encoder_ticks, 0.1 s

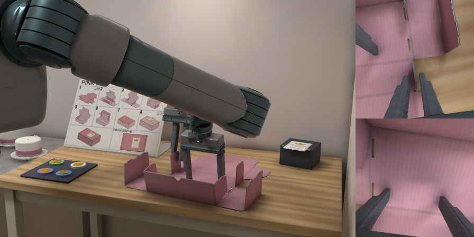R joints 63 27 -83 88 58 -77 48, 657 -115 16, 17 4 -99, -25 97 0, 99. L joints 79 2 -107 39 108 -80 49, 702 44 54, -25 -6 -97, -25 97 0, 20. Torso joints 767. Base. Camera -368 -933 529, 72 66 -23, 67 -74 0
2762,2350,1102,3045,2712,1175,2595,99,2948,2074,833,2488,3280,1133,2600,20,767,0,0,2048

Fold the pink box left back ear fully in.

2752,2346,1097,3032,2701,1190,2592,100,2945,2067,833,2470,3281,1129,2591,17,766,0,0,2048
